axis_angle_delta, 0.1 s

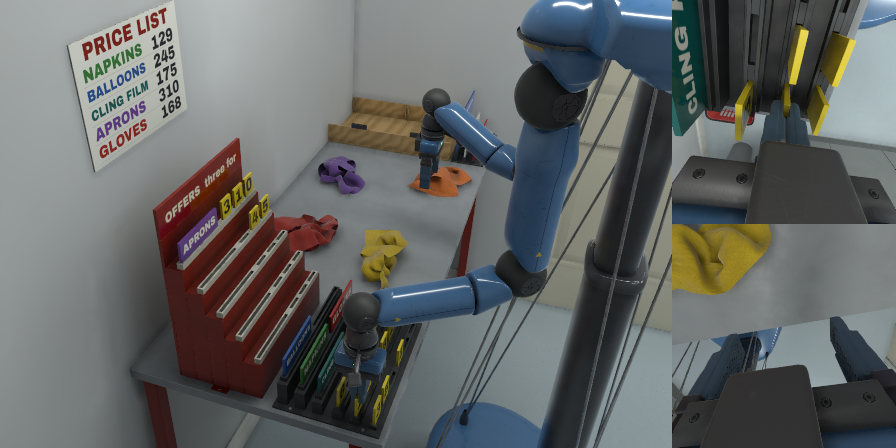R 371 -342 212, 0 0 -100, 0 -100 0, 94. L 338 376 67, -1 0 -100, -100 0 1, 5. Base. Camera 66 1286 1097, 28 -79 -54, -94 -34 1

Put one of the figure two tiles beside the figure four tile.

right position: 0.0 0.0 0.0
left position: 0.0 0.0 0.7; gripper: 0.0
base: 0.0 0.0 0.0
